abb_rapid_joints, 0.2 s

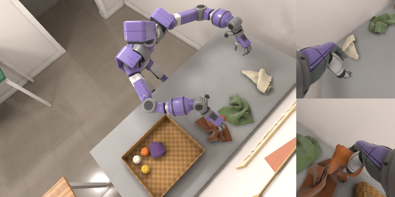R joints 102 35 -65 76 41 -65 44, 721 -204 146, 17 -1 -98, 98 -8 17, 25, tips 15 27 124, 21 67 125, 4 67 125, -12 63 121. L joints 93 62 -52 86 71 -66 9, 607 364 152, 0 0 -100, -99 17 0, 52, tips 14 -13 124, 21 -80 125, 4 -80 126, -13 -81 122. Torso joints 386. Base. Camera 740 -602 1311, -39 24 -89, 80 57 -19
T_ROB_R: MoveAbsJ [101.9,35.2,-64.6,75.6,40.7,-64.6,44.3], vmax, fine, tool0;
T_ROB_R: g_MoveTo 25.2;
T_ROB_R: Set_thumb [15.1,27.0,124.1];
T_ROB_R: Set_index [21.0,67.5,125.4];
T_ROB_R: Set_middle [4.3,67.1,125.3];
T_ROB_R: Set_ring [-12.3,62.5,121.3];
T_ROB_L: MoveAbsJ [92.8,62.4,-51.8,86.4,71.0,-66.3,9.2], vmax, fine, tool0;
T_ROB_L: g_MoveTo 52.1;
T_ROB_L: Set_thumb [14.4,-13.2,124.4];
T_ROB_L: Set_index [20.9,-80.1,125.2];
T_ROB_L: Set_middle [4.0,-80.5,125.6];
T_ROB_L: Set_ring [-12.5,-80.5,121.7];
Set_torso [385.8];
Set_base [0.0,0.0,0.0];

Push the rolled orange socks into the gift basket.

T_ROB_R: MoveAbsJ [101.9,35.1,-64.6,75.4,40.7,-64.6,44.3], vmax, fine, tool0;
T_ROB_R: g_MoveTo 24.6;
T_ROB_R: Set_thumb [15.1,27.8,123.9];
T_ROB_R: Set_index [21.0,67.0,125.3];
T_ROB_R: Set_middle [4.2,67.0,125.3];
T_ROB_R: Set_ring [-12.3,63.2,121.1];
T_ROB_L: MoveAbsJ [92.9,62.3,-51.8,86.2,71.0,-66.3,9.1], vmax, fine, tool0;
T_ROB_L: Set_thumb [14.5,-13.7,124.4];
T_ROB_L: Set_index [20.9,-80.3,125.2];
T_ROB_L: Set_middle [4.0,-79.9,125.5];
T_ROB_L: Set_ring [-12.5,-80.1,121.7];
Set_base [0.0,-3.2,0.0];
